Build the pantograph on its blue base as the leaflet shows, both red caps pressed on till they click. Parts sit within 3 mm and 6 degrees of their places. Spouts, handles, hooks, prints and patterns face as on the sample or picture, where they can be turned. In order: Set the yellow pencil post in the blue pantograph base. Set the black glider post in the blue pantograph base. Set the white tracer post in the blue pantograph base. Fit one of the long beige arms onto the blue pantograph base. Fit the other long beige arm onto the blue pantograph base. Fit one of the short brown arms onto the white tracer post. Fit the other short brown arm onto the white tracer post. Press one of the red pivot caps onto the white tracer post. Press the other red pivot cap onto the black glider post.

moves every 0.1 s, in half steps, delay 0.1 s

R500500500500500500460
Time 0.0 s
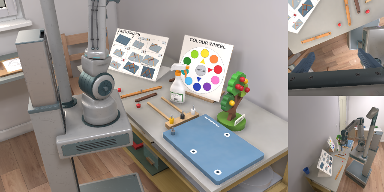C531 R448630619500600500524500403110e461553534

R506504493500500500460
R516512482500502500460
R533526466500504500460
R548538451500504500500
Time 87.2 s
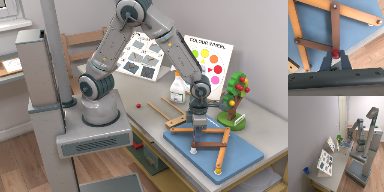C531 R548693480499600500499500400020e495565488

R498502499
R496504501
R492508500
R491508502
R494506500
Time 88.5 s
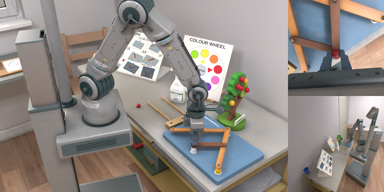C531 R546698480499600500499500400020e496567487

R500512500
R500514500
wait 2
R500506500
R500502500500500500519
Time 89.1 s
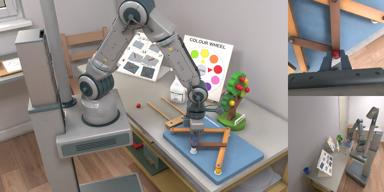C531 R546698480500600500499500400020e497567487

hold
hold
hold
R500496500
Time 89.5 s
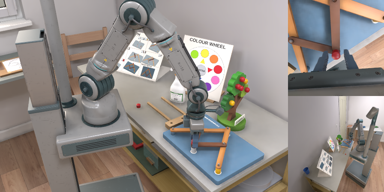C531 R546699480499600500499500400039e497567487

R499484502
R496470505
R484468525499504502500
R471474548501508504500
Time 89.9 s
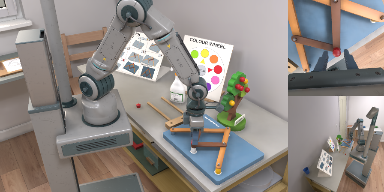C531 R546695481500600500499500400039e495566488

R456484573502512509500
R445492588502514513500
R440502597501516517500
R440510599501516517500
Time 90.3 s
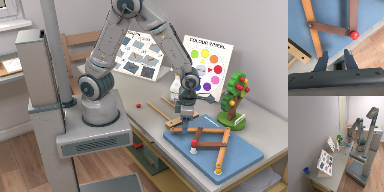C531 R536692496493600501490500401039e491561496

R438516598503516518500e509500528
R438516598505516518500
R438516598505516518500
R440516599505516518500
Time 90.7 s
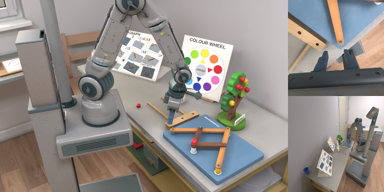C531 R524695516481598504478500402039e492561503

R440516599505516518500
R440516599507516519500
R440516599508516517500
R440516599508516517500
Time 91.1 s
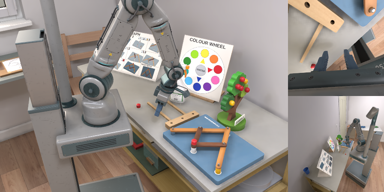C531 R511698536469595510467499405039e497562509

R440518599508516517500
R442520598508516517500
R445520596508514515500e551534519
R448520591509514511500e548536520
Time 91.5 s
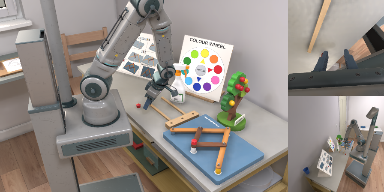C531 R499702556460590517457499410039e504567516

R457518577508512509500e541532523
R466514561505510506500e533526522
R477510543503508503500e523520515
R486508527e516514511
